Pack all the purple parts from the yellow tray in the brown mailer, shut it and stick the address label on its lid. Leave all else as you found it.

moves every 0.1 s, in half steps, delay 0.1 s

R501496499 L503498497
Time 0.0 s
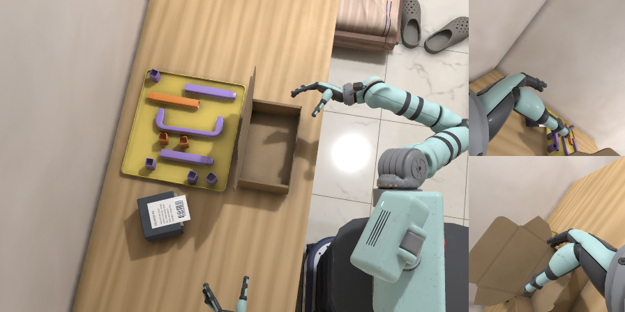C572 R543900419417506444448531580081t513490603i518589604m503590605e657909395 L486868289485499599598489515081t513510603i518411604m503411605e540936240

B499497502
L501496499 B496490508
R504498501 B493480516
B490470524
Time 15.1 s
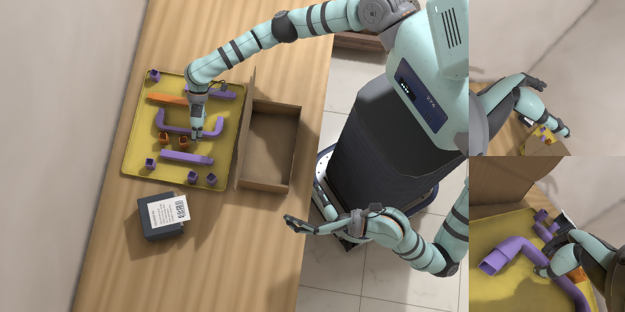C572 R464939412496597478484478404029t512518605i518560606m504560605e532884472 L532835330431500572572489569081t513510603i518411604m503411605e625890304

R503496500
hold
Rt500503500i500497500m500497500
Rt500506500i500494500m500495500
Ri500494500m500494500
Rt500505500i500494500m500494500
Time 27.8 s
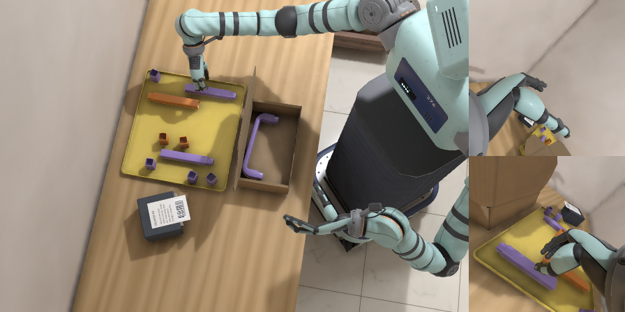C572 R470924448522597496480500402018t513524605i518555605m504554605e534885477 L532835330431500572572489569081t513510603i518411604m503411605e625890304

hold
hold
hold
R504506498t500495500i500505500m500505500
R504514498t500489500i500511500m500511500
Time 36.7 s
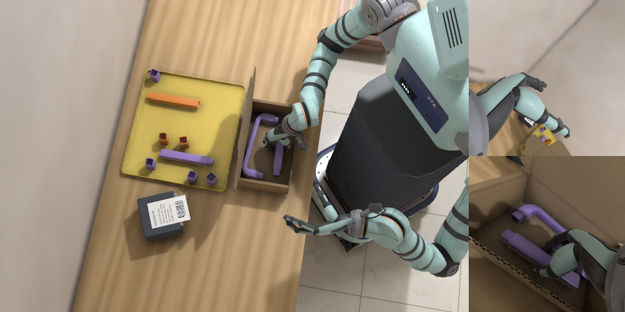C572 R526940397517595474404522519030t513518605i518561605m504561604e568909473 L532835330431499572572489569081t513510603i518411604m503411605e625890304

R503450503i499500500
R502436513496502502500e508504491
R501434528493506502500e510502504
R499442558490508502500
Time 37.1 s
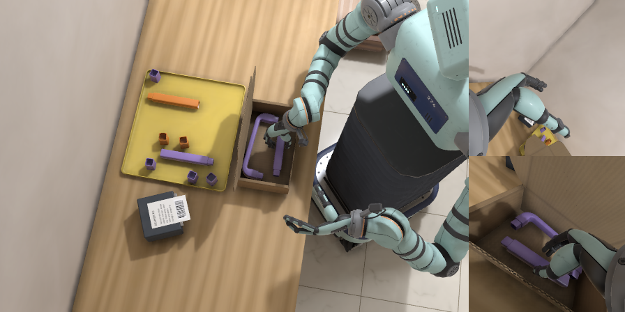C572 R526931398517595472404522519031t513517605i518561605m504561606e569910471 L532835330431499572572489569081t513510603i518411604m503411605e625890304

R497452587487508502500
R495466604486508504500
R493480609489510503500e535466610
R491488611490510505500
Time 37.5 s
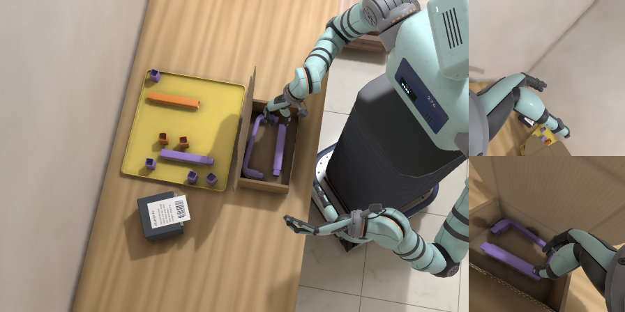C572 R525920415513592462405523523031t513517605i518561605m504561606e576908485 L532835330431499572572489569081t513510603i518411604m503411605e625890304

R491492608490508505500
R490496607492506503500
R487500607492506503500
R483502608490508505500
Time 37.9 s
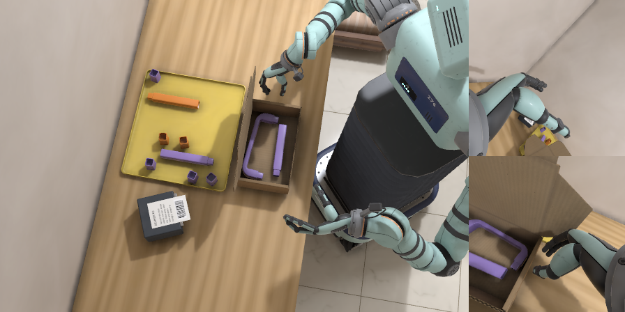C572 R522919439508589455406522527031t513517605i518561605m504561606e587896508 L532835330431500572572489569081t513510603i518411604m503411605e625890304

R480504606490508505500
R474506603492508503500e548462530
R464508600493508505500
R449510586493508507500
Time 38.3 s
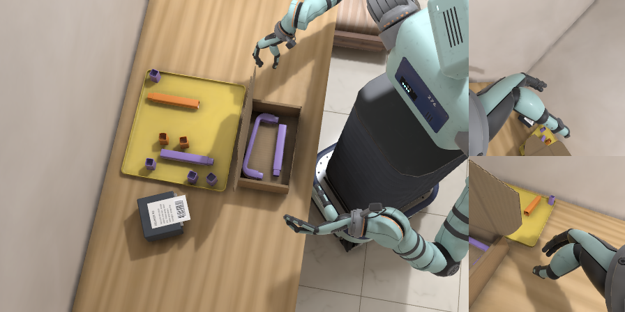C572 R517920463503585448407522530031t513517605i518561605m504561606e600885519 L532835330431500572572489569081t513510603i518411604m503411605e625890304

R434512567495508506500
R417512538497506506500
R404512513500504508500
R399510495502504510500
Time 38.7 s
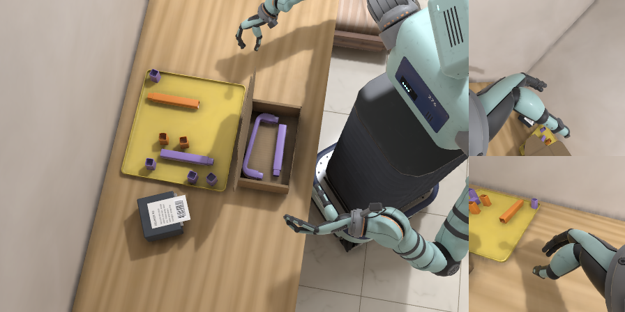C572 R502923478497583444408520534031t513517605i518561605m504561606e594883521 L532835330431500572572489569081t513510603i518411604m503411605e625890304

R396506487502504510500
R395502488500502508500m499501500
R395496494499500510500e413514459
R395494494501502511500
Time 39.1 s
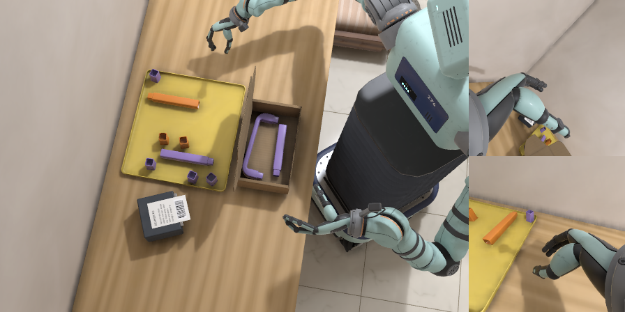C572 R478925477491582444407514535031t513517605i518561605m504561606e575887515 L531835330431500572572488569081t513510603i518411604m503411605e625890304

R396490490502504510500
R399488481502504510500
R399486471502506510500
R402484465502506510500
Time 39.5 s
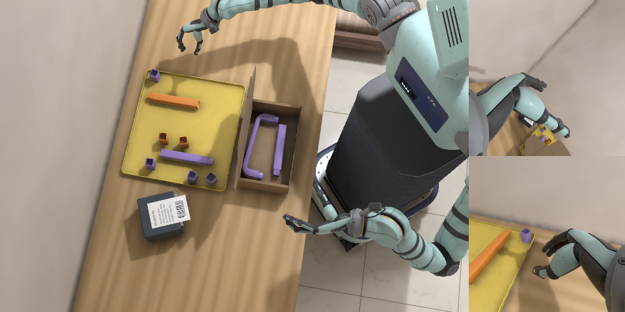C572 R454924476485581444407508536032t513517605i518561605m503562606e556887504 L531835330431500572572489569081t513510603i518411604m503411605e625890304

R409484463505506510500
R429486468505506507500
R453490474503504506500
R477492484
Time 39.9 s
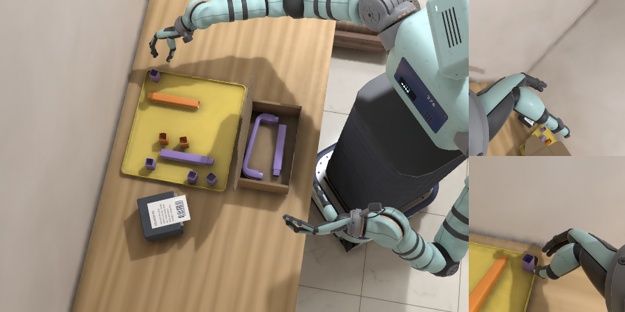C572 R434922469478581445409502540032t513517605i518561605m503562606e540883491 L531835330431500572572488569081t513510603i518411604m503411605e625890304

R491492492
hold
hold
hold
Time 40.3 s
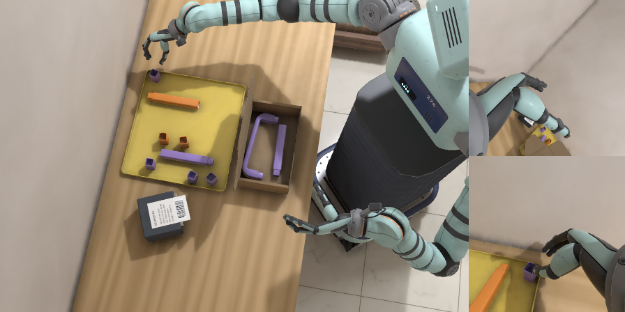C572 R431921468476581446409500541032t513517605i518561605m503562606e536882487 L532835330431500572572489569081t513510603i518411604m503411605e625890304

hold
hold
R504494496
hold
R504496498
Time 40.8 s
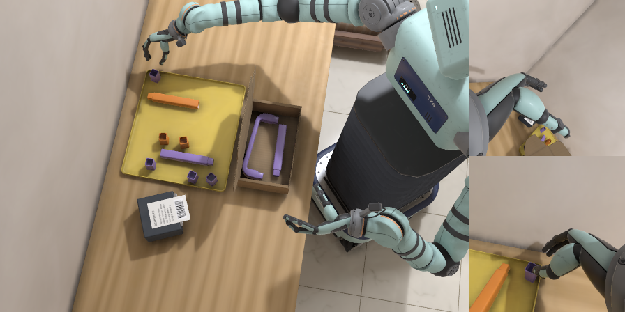C572 R431921467476581446409500541032t513517605i518561605m503562606e537882487 L532835330431500572572489569081t513510603i518411604m503411605e625890304

hold
hold
R497518492t500498500i500503501m500502500
R492540485t500494500i500506501m500505500
R491542483i500506500
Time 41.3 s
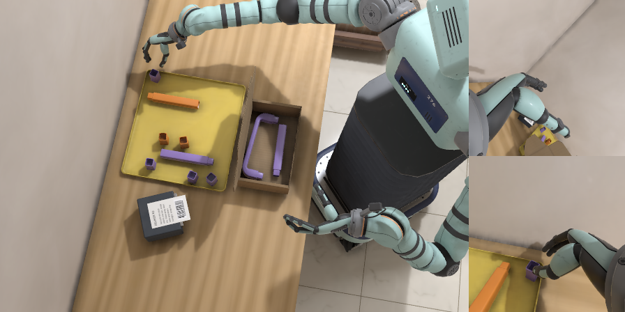C572 R430925466476581446409500541034t513516605i518563606m503563606e536882486 L532835330431500572572489569081t513510603i518411604m503411605e625890304

R495540485
R498536487
R499530489
R500514494
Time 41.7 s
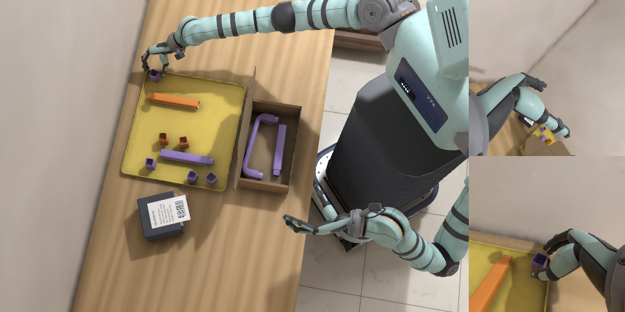C572 R428934463476581446409500541043t513512605i518568605m503567606e532882479 L531835330431500572572489569081t513510603i518411604m503411605e625890304

R503502497
hold
hold
R503494500t500505500i500497500m500496500
Rt500510500i500492500m500491500
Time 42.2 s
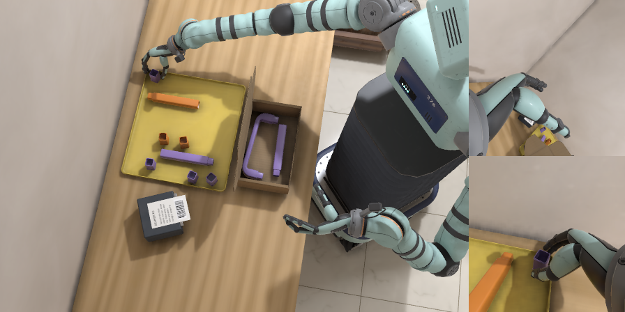C572 R428936462476581446409500541043t513511605i518568605m503567606e531881476 L532835330431500572572489569081t513510603i518411604m503411605e625890304

Rt500513500i500488500m500487500
Rt500505500i500489500m500494500
Rt500505500i500494500m500495500
Rt500506498i500498499m501497498
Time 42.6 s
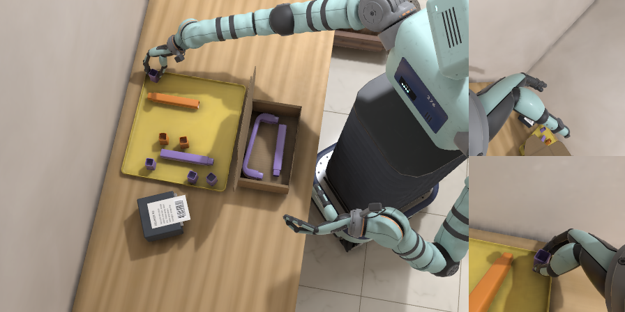C572 R428936462476581446409500541023t513521605i518557606m503557606e531881476 L532835330431500572572489569081t513510603i518411604m503411605e625890304

Rt502518494i500492497m501493497
Rt503526490i499485495m501491496
R503492500t502523492m500491497
R504470498m500490497
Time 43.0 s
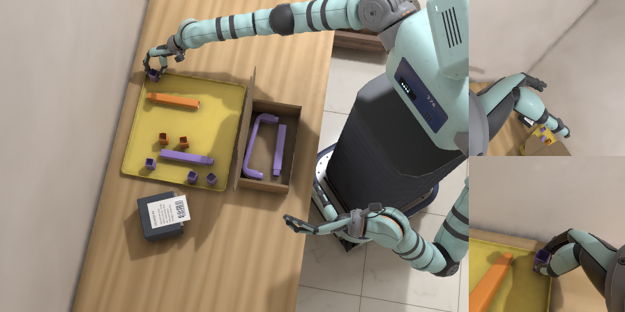C572 R428936462476581446409500541020t513524604i518556605m504556605e531881476 L532835330431500572572489569081t513510603i518411604m503411605e625890304

R507446495i500486495
R519432482500500506500t502521493i500487496m500492497
R534422466498500511500t501519493i500489496
R547420451498500511500t501518494i500490497m500493497
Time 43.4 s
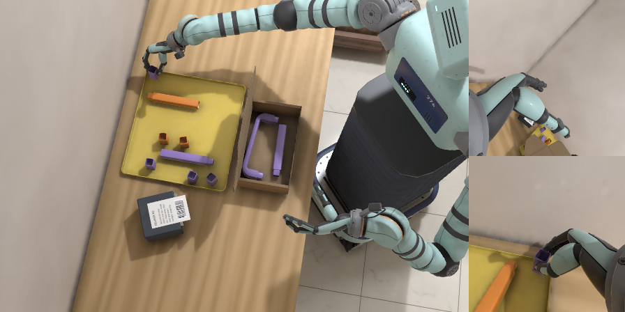C572 R429927461474581447409498541019t513523604i517556605m503555606e535883482 L531835330431500572572489569081t513510603i518411604m503411605e625890304

R554422443496502510500t501516495
R555424439496502510500i500490497
R555426436498500509500m501494498
R556426438499500507500i500491497
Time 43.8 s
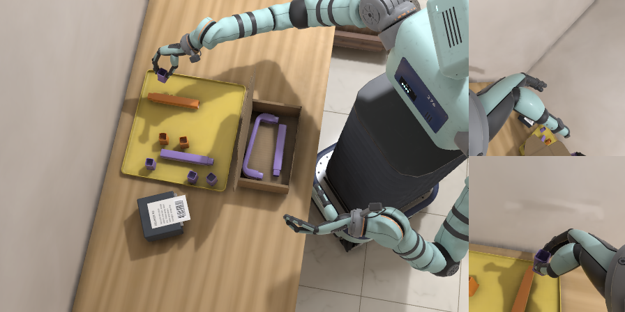C572 R440910449467577446410491543020t513523604i518556605m503555605e545891487 L532835330431500572572489569081t513510603i518411604m503411605e625890304

R556428438499500507500
R558428436498498509500
R559428438499498507500t501518494i499489497m500493497
R561430436499500507500
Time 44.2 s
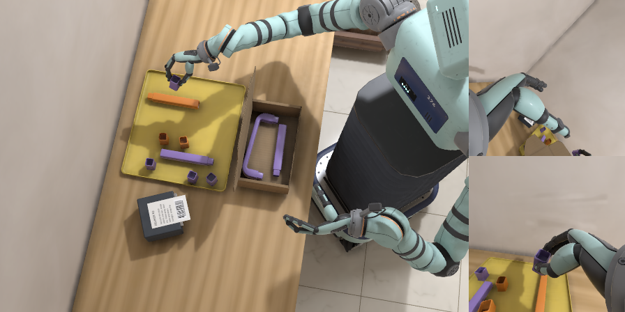C572 R452894436461575446411486544020t513523604i518556605m504556606e549896483 L532835330431500572572489569081t513510603i518411604m503411605e625890304

R559432435497500506500t501519494m500492497
R561432436499500504500
R562432437500500506500
R565434437
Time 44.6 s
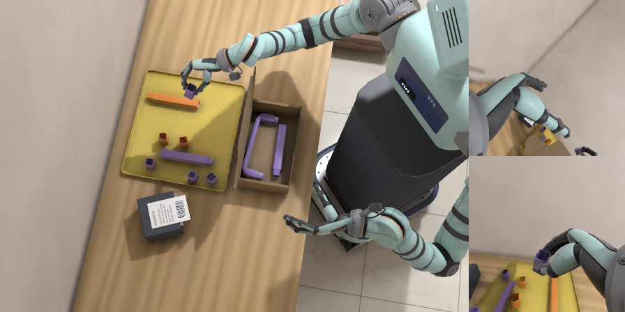C572 R465879422457572445412482545020t513523604i517556605m504555605e549899473 L532835330431500572572489569081t513510603i518411604m503411605e625890304

R568436437500500503500e488500427
R570438437500500503500
R573444437500498503500
R578452438e501494415
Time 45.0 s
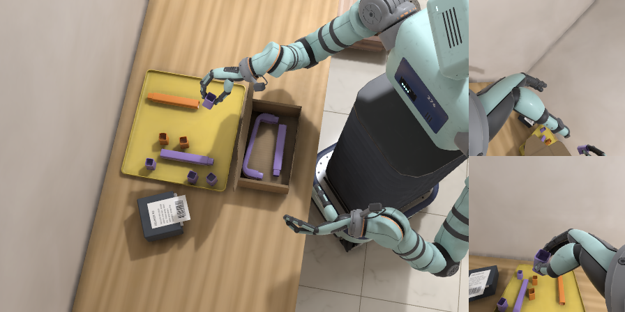C572 R479865409454570446413479546020t513523604i517556605m504555605e547900457 L532835330431500572572489569081t513510603i518411604m503411605e625890304

R583460438501500501500e497486432
R585472439e507490436
R582490442501500499500e528498433
R575518449501500496500e543512453
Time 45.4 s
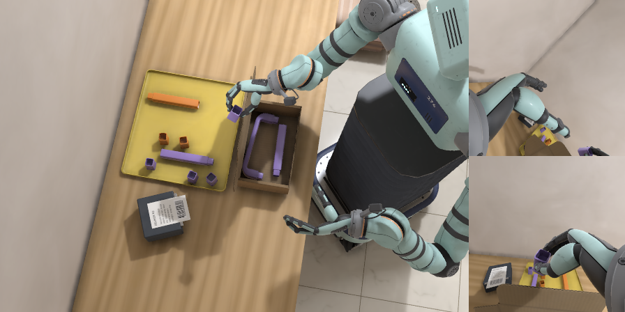C572 R497857395453570446414478546020t513523604i517556605m504555605e548898441 L532835330431499572572489569081t513510603i518411604m503411605e625890304

R566546460502500491500e549524485
R548574476502498489500e546532523
R531592490501498487500e540534555
R517600502501498484500e530530571
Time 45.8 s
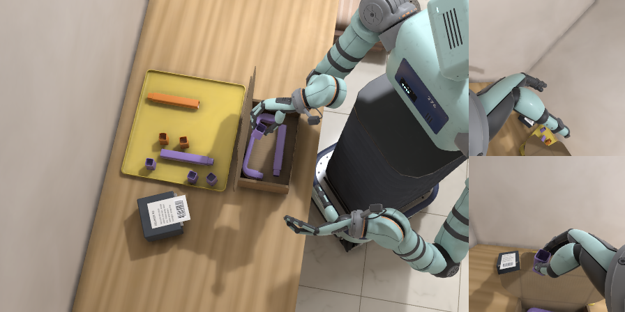C572 R511867386456572447413481546020t513523604i517556605m504555605e558903438 L532835330431499572572489569081t513510603i518411604m503411605e625890304

R510604507501496484500e524524575
R508604510502496486500e519516577
R505602512502498486500e523512570
R504600514501498484500e522506563
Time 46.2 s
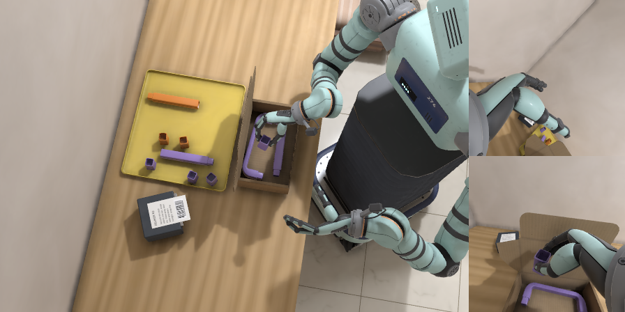C572 R514891387464577447411490545020t513523604i517556605m504555605e564909454 L532835330431500572572488569081t513510603i518411604m503411605e625890304

R502592513499498486500e511502556
R501570511501498490500e503498541
R500546508501498493500e501498525
R502524504
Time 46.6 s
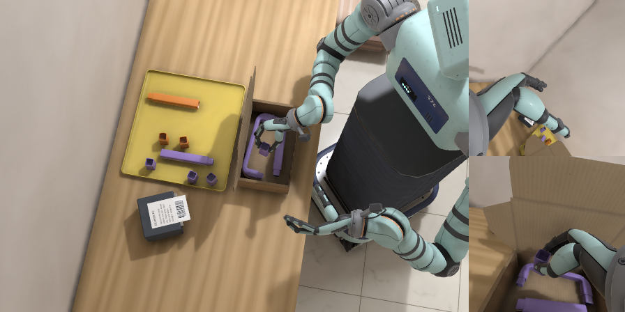C572 R514911390473580447410498544020t513523604i517556605m504555605e567909466 L532835330431500572572489569081t513510603i518411604m503411605e625890304

R501508501
hold
R501496501
hold
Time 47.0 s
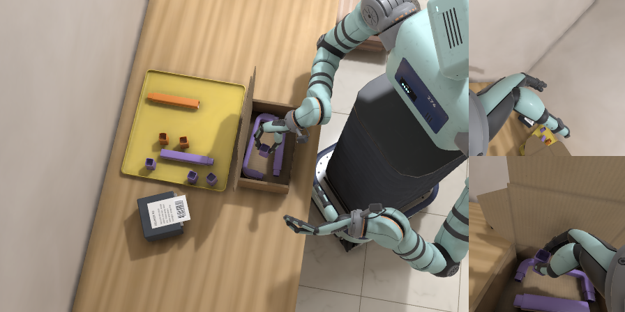C572 R514915390474581447410500544020t513523604i517556605m504555605e568909468 L532835330431499572572489569081t513510603i518411604m503411605e625890304

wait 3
R500498503
hold
R502498504
hold
hold
